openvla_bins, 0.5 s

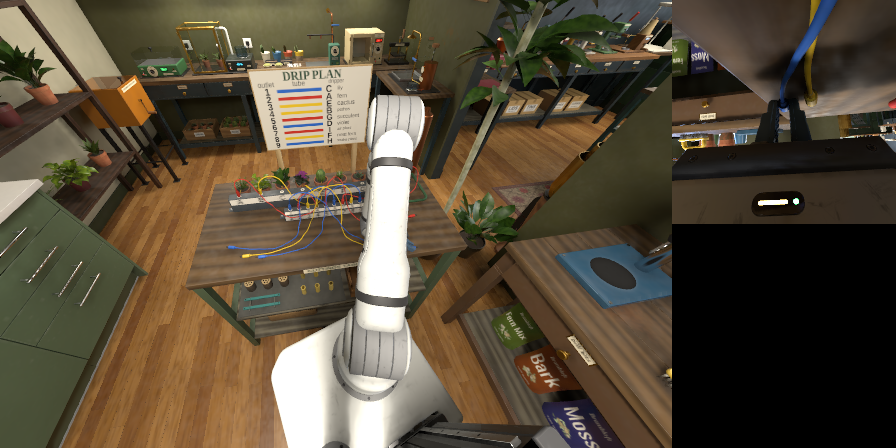R 287 87 858, 77 37 52, -7 -76 65, 12. Base. Head -26 49. Camera 719, 0 -66 -75

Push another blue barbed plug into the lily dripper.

120 95 95 131 116 144 0 128 128 128 128 128
